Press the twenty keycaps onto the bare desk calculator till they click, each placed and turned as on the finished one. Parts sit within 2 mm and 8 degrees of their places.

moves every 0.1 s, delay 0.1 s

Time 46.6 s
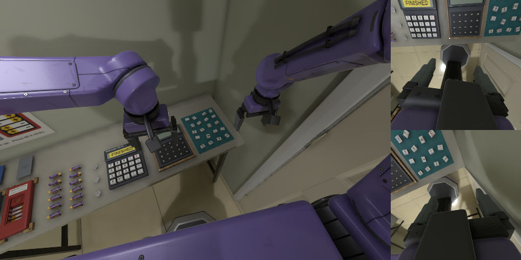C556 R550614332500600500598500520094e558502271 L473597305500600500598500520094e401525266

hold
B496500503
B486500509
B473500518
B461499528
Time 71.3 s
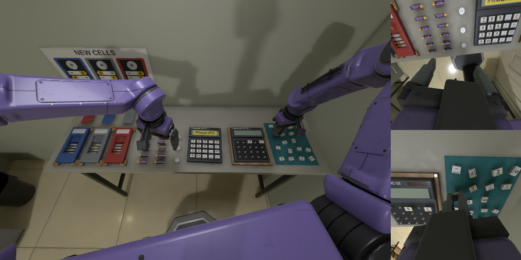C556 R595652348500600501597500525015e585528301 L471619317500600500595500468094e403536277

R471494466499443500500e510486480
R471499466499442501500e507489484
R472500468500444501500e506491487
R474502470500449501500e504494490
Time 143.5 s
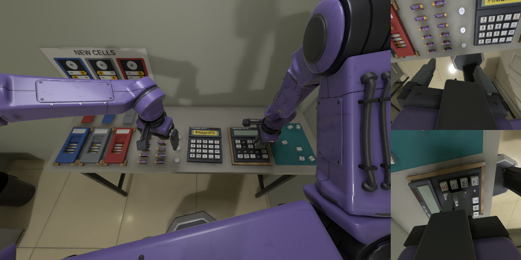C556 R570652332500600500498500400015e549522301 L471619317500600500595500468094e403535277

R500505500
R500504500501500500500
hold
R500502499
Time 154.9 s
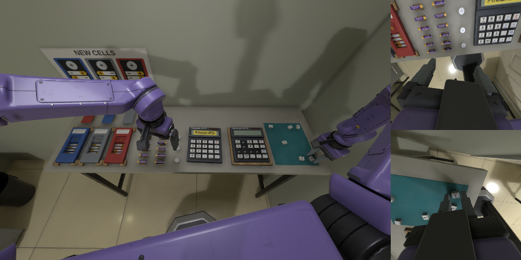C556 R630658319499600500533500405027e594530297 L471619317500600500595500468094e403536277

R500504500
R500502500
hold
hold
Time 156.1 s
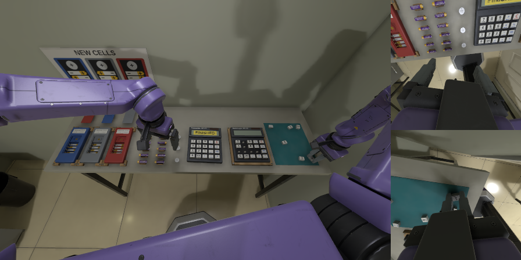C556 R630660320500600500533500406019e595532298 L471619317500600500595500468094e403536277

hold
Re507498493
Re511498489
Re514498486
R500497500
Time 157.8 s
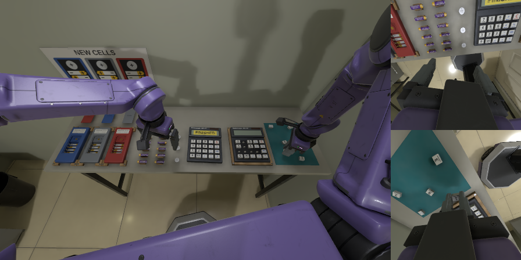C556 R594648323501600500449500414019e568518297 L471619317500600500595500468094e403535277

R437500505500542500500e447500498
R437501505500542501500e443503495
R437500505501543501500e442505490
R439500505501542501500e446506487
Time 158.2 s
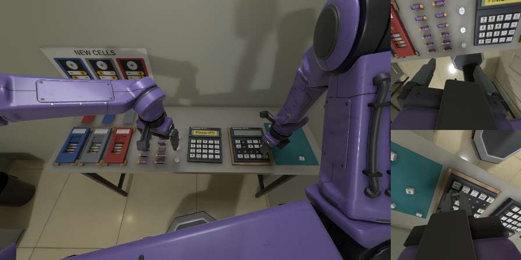C556 R572649325501600500414501450019e549518297 L471619317500600500595500468094e404535277

R444500504500539501500e457504485
R452502504500532501500e473504489
R465507503500524501500e486504496
R479509502500515501500e494505502
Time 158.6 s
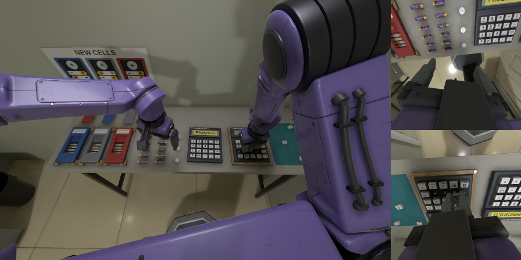C556 R553649326501600500400501492019e533520293 L471619317500600500595500468094e404535277

R490509501e499504505
R496505501e501503504
Re501501502
R500501500
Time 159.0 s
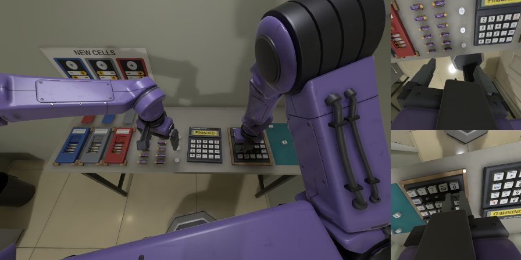C556 R549652327500600500400500501019e531522294 L471619317500600500595500468094e403535277

hold
hold
hold
R500502500
R500505500
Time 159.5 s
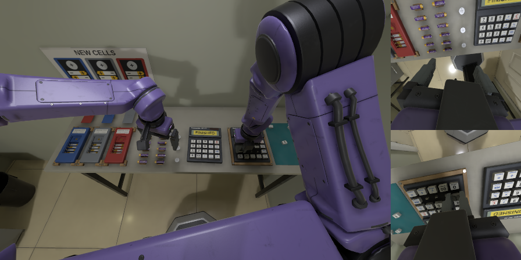C556 R549652327500600500400500501019e531522294 L471619317500600500595500468094e403536277

R500507500
R500508500
R500509500
R500511500501500499500
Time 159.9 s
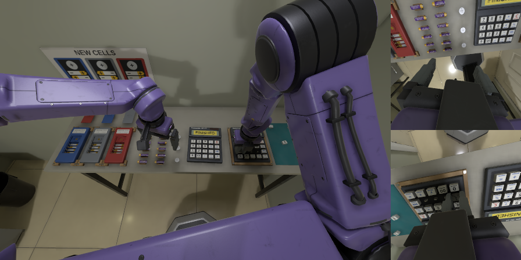C556 R549654327500600500400500501019e532523296 L471619317500600500595500468094e403536277

hold
hold
R500505500499500500500
R500502500
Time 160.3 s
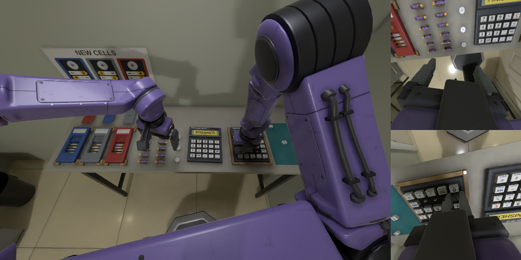C556 R550655327500600501400500501019e533524298 L471619318500600500595500468094e404536278

hold
hold
hold
hold
R500502500500500500510
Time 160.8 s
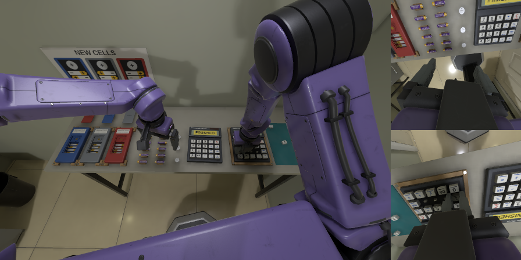C556 R549655327500600501400500501019e532524297 L471619317500600500595500468094e404536277

R500502500500500500508
R500500501
R500495501
R501489500
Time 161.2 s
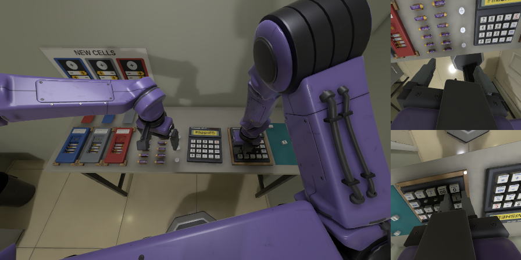C556 R549655327501600500400501501027e532524296 L471619317500600500595500468094e403536277

R507483499
R516482498500501500500
R532487497499503500500
R548494496499504500500
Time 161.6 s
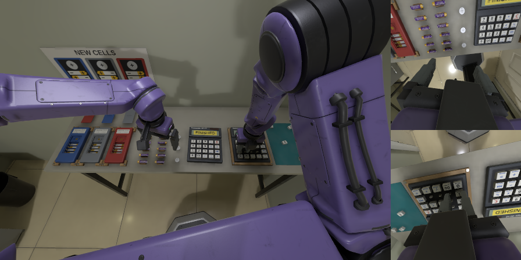C556 R553650326501600501400501502027e532521293 L471619317500600500595500468094e404536277

R558499495500505500500
R562501494500505500500
R563500493500506500500
R562500493500505500500
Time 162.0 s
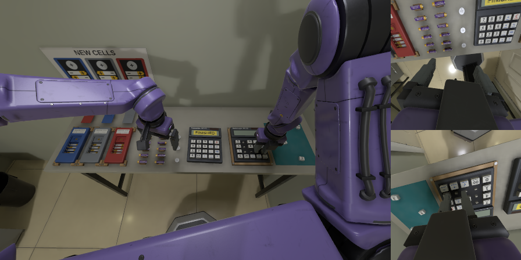C556 R572649324500600500400500508027e544519297 L471619317500600500595500468094e403536277

R562499493500505499500
R562500494500505499500
R563500495500505499500
R562502495500505499500
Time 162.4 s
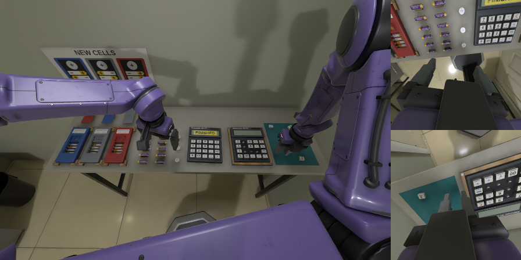C556 R594649322500600500401500514027e559520300 L471619317500600500595500468094e403536277

R558511494500505499500
R552521495500505499500
R540524496
R527520498
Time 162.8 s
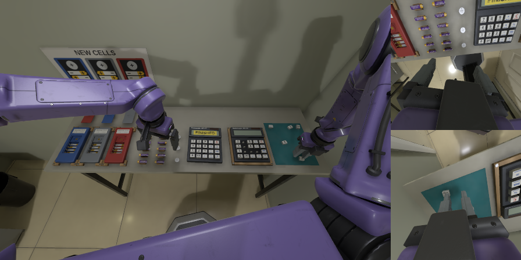C556 R613653320500600500402500520027e573525303 L471619317500600500595500468094e403536277

R514514499500501499500
R505510500
R501507500
R500505500
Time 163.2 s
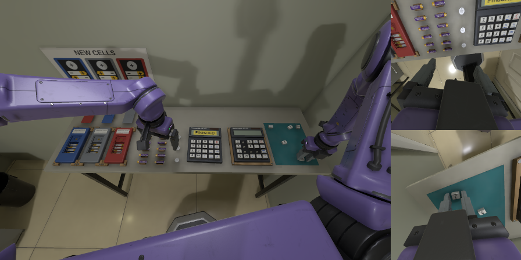C556 R618659320500600500402500521027e580530305 L471619317500600500595500468094e403536277

hold
hold
hold
hold
hold
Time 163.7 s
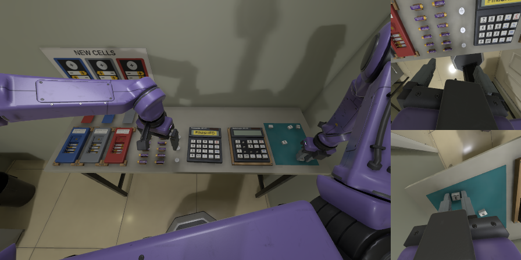C556 R619660320501600500402501521027e581531305 L471619317500600500595500468094e403536277

R500500500500500500473
hold
hold
hold
R500496500
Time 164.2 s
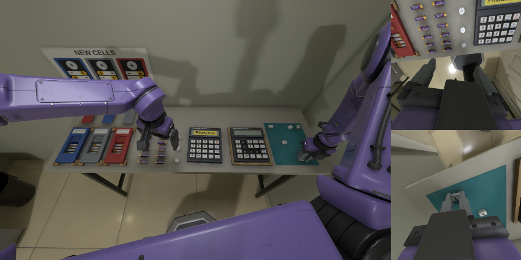C556 R619660320501600500402501521019e581531305 L471619317500600500595500468094e403536277

R500489500
R496483501
R490481501500499500500
R476480503500498501500
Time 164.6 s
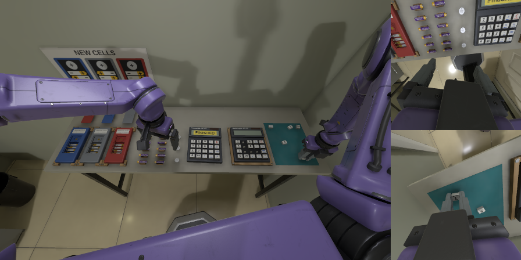C556 R618656320501600500402501521019e579529304 L471619317500600500595500468094e403536277

R460479504500496501500
R448481506500495500500
R443488506500494500500
R441495506500494500500
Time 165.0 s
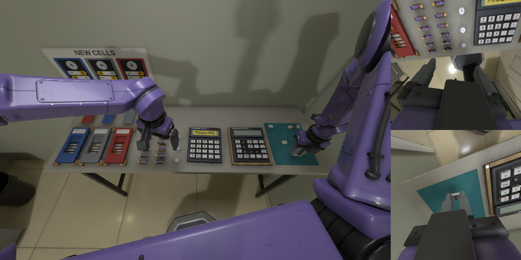C556 R604649322501600500401501517019e569522302 L471619317500600500595500468094e403536277

R441499506500494501500
R441500507500493501500
R441500506500493501500
R443500506500494501500
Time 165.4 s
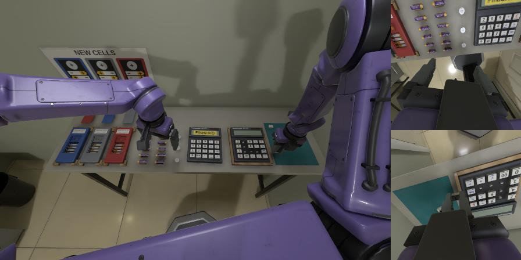C556 R584648324501600500400501509019e555519299 L471619317500600500595500468094e403536277

R447500506500495500500
R456503505500496501500
R468508503500497501500
R481510502500498501500
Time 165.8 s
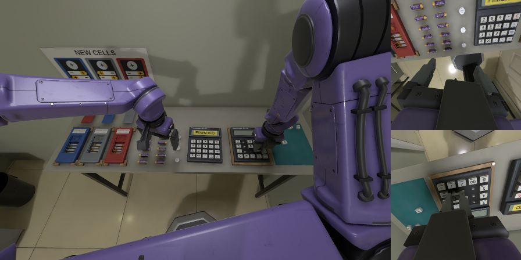C556 R566649326501600500400501503019e543519296 L471619317500600500595500468094e404536277

R491508501
R497505501
hold
hold
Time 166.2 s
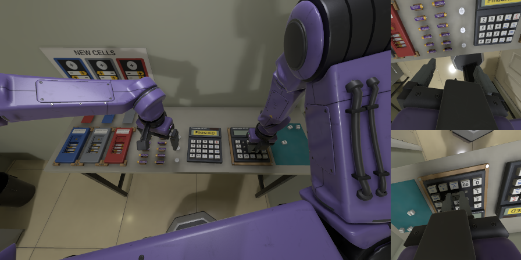C556 R563652327500600500400500502019e541521297 L471619317500600500595500468094e403536277

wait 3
R500503499
R500505499
R500507499
R501507500
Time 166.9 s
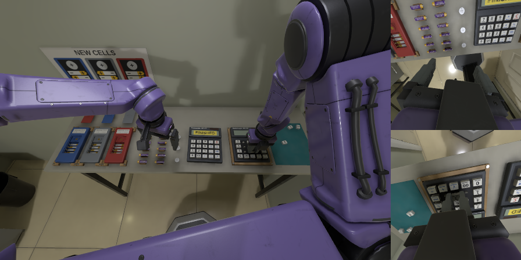C556 R563653326500600500400500502019e542521298 L471619317500600500595500468094e403536277

R501509500
R500511500
R500509500
hold
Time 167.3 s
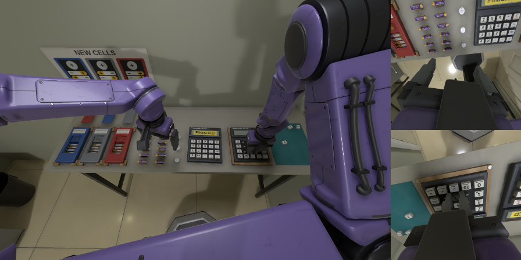C556 R563655327500600500400500502019e543523300 L471619317500600500595500468094e404536277

R500505500
R500503500
R500502500
hold
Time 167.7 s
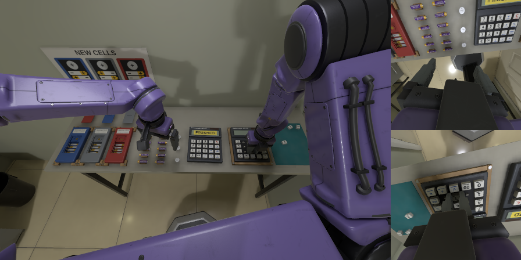C556 R563655327500600501400500502019e543523301 L471619317500600500595500468094e404536277

hold
R500502500499500500510
R500502500499500500504
hold
hold
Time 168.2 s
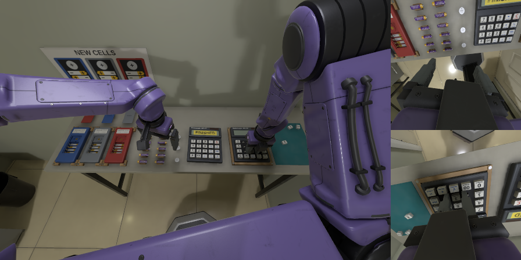C556 R563655326500600500400500502028e542523300 L471619317500600500595500468094e403536277

R500499500
R500493500
R501487500
R507483503500501500500
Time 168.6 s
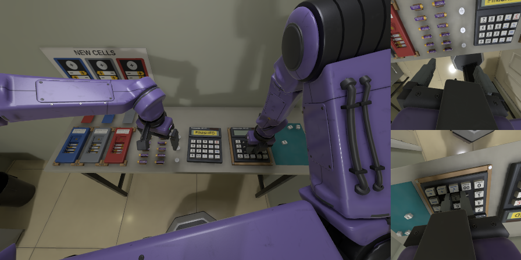C556 R563655326500600500400500502023e542523300 L471619317500600500595500468094e403535277

R516483508500502500500
R532488518500504500500
R548494526500506500500
R558499531500507500500
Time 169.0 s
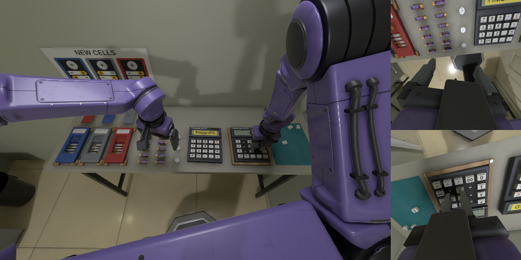C556 R568649329500600500400500504023e542521298 L471619317500600500595500468094e404536277

R562501533500508500500
R562500533500508500500
R562500533501508499500
R562499533501508499500
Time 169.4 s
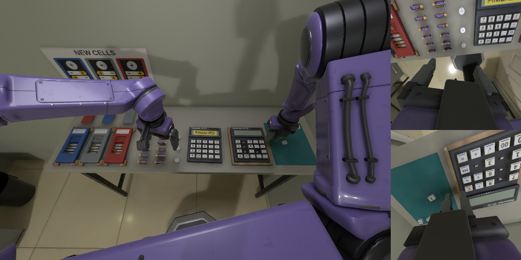C556 R588649340499600499401499513023e553526305 L471619317500600500595500468094e403536277

R561500533501508499500
R562500533500508500500
R561502533500508500500
R557511531501508499500
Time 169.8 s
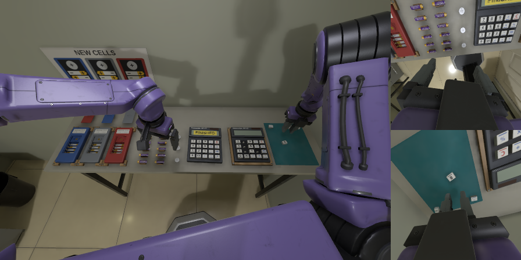C556 R610649351500600500403500522023e565535312 L471619317500600500595500468094e403536277

R551520528501507499500
R539524521501505499500
R526521515501504500500
R513516508
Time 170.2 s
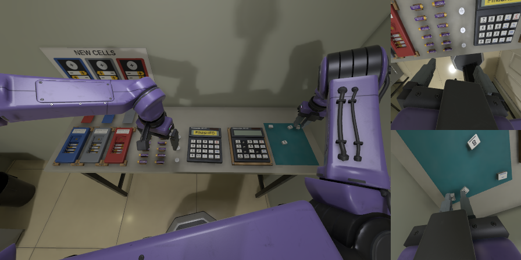C556 R628654361500600499405500530023e578550316 L471619317500600500595500468094e403536277

R504511504
R500507501
R499505501
hold
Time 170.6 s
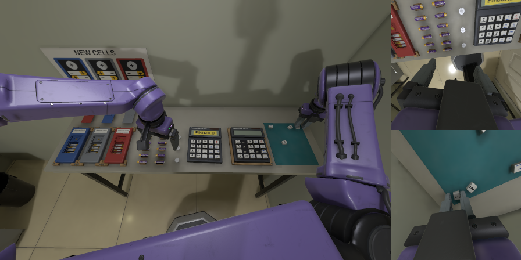C556 R632659363500600500405500532023e581556316 L471619317500600500595500468094e403536277

hold
hold
hold
hold
R500500500
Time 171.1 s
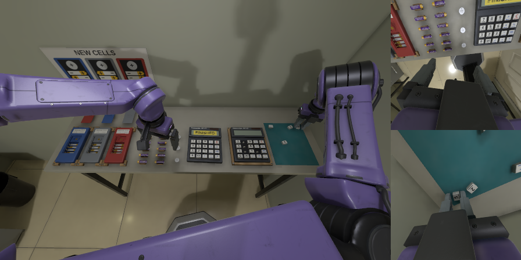C556 R632660363500600500405500532023e581556316 L471619317500600500595500468094e403536277

R500500500500500500477
hold
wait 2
R500499500
R500493500
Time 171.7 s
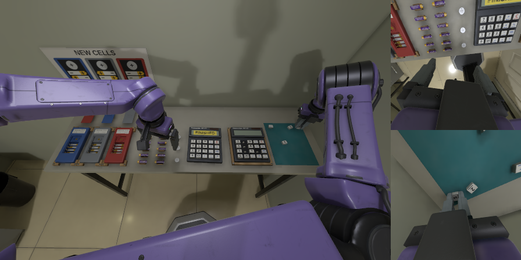C556 R632660363500600500405500532015e581556316 L471619317500600500595500468094e403536277

R499486499500499500500
R493481497500495500500
R484480493500489500500
R469478487500478500500e475466495
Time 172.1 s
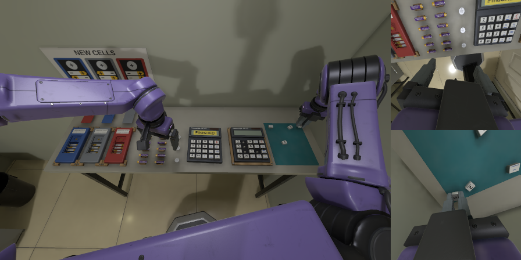C556 R630655363500600500404500529015e580553316 L471619317500600500595500468094e403536277

R454478481499468500500e468459491
R445484477499461500500e466459488
R441492475499458500500
R441498475499458500500
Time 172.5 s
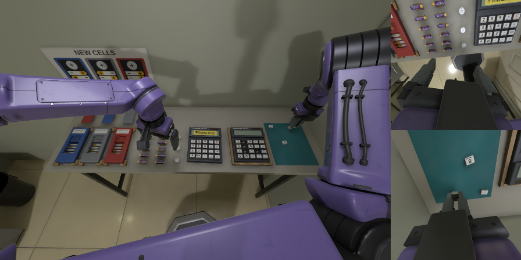C556 R615649356500600501400500492015e571540313 L471619317500600500595500468094e404536277

R441500475499458500500
R441500476499458500500
R440500475499457501500
R441500475500457501500
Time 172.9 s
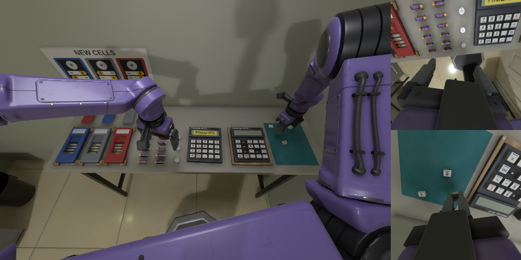C556 R594648348501600500417501444015e562529308 L471619317500600500595500468094e403535277

R441500475500458501500
R441500476500458500500
R442500476499459500500
R445500478499461500500
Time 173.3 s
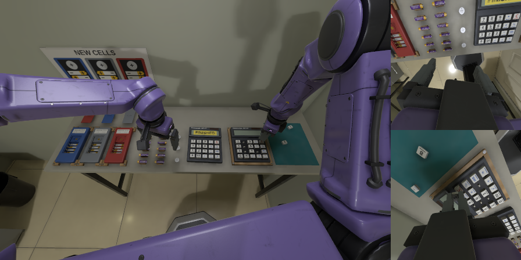C556 R574648340501600501455501411015e555522302 L471619317500600500595500468094e403536277

R451501480499465501500
R463505484500474501500
R476509489500482501500
R488509494
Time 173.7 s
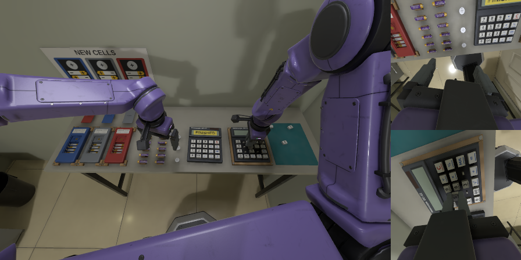C556 R558649333501600500493500400015e549519298 L471619317500600500595500468094e404536277

R495507498
hold
R499501500500500500500
hold
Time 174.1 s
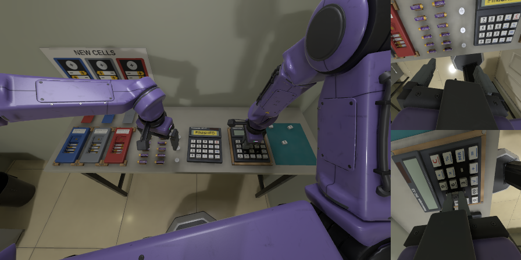C556 R556652332500600500498500400015e549520299 L471619317500600500595500468094e403535277

R500500500
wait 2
R500503500
R500505500
R500507500
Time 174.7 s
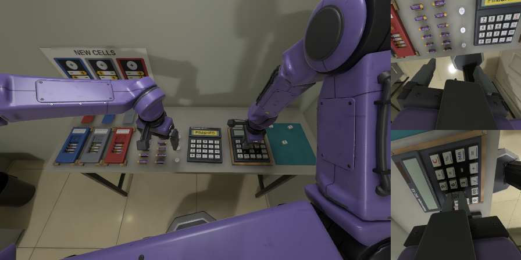C556 R556652332500600500498500400015e549520299 L471619317500600500595500468094e403535277

R501508501
R500510500
R500511500
R500508499
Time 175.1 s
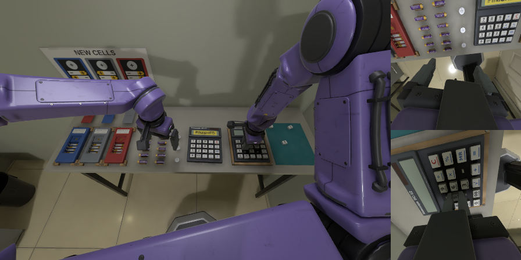C556 R556655333500600500498500400015e549522301 L471619317500600500595500468094e403536277

hold
R500505500
R500502500
hold
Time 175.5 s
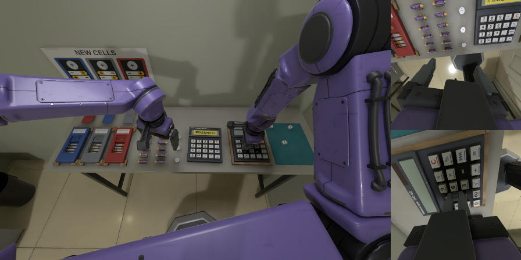C556 R556655333501600500498500400015e549523302 L471619318500600500595500468094e404536277

hold
hold
R500501500500500500510
R500501500500500501508
hold
